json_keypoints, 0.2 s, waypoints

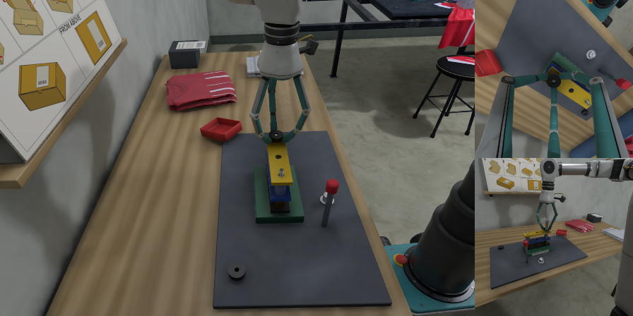R 512 -71 143, 0 0 -100, -3 100 0, 28, tips 0 -20 200, 17 10 200, -18 10 200. Camera 625 473 542, -4 -77 -64, -100 8 -4
{"arm": {"points": [512.1, -70.8, 262.7, 513.3, -94.6, 142.7, 511.7, -46.9, 142.7], "thumb": [0.0, -20.3, 200.0], "index": [17.3, 9.8, 200.2], "middle": [-17.7, 10.4, 199.9]}}

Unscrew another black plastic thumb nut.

{"arm": {"points": [512.2, -71.4, 261.4, 508.6, -86.6, 141.4, 516.4, -56.2, 141.5], "thumb": [0.0, -11.0, 195.8], "index": [6.1, 3.1, 195.0], "middle": [-5.6, 3.1, 194.8]}}
